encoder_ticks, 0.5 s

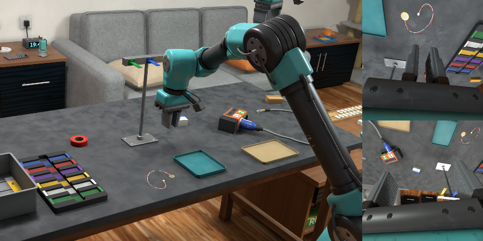R joints -23 14 81 -18 92 24, 532 -233 513, 0 0 -100, 0 100 0, 94. L joints -22 39 93 -23 56 16, 653 81 223, 5 -2 -100, 34 94 0, 16. Camera -107 1308 862, 46 -79 -40, -83 -54 11
1784,2208,2975,1839,3100,2318,94,1793,2488,3102,1788,2680,2230,16

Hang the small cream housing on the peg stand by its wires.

1784,2209,2975,1839,3100,2318,94,1823,2596,3128,1737,2536,2205,16
